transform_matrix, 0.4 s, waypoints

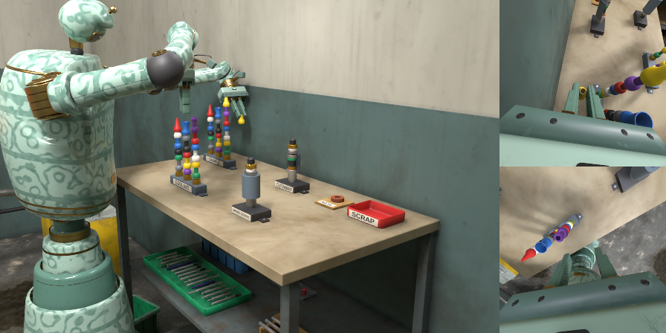R 387 -11 1134, -1 0 -100, 26 -97 0, 44. L 563 432 1045, 33 -58 -75, -87 -50 1, 14. Base. Camera 540 -1540 1347, 3 97 -25, 100 -3 -1
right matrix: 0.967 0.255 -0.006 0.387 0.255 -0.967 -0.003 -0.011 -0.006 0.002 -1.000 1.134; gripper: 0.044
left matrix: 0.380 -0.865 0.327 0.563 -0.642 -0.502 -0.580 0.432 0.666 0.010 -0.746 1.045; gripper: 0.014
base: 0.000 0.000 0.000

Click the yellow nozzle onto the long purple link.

right matrix: 0.967 0.255 -0.012 0.385 0.255 -0.967 -0.007 -0.103 -0.013 0.003 -1.000 1.110
left matrix: 0.379 -0.866 0.325 0.581 -0.642 -0.500 -0.582 0.376 0.666 0.012 -0.746 1.180; gripper: 0.000
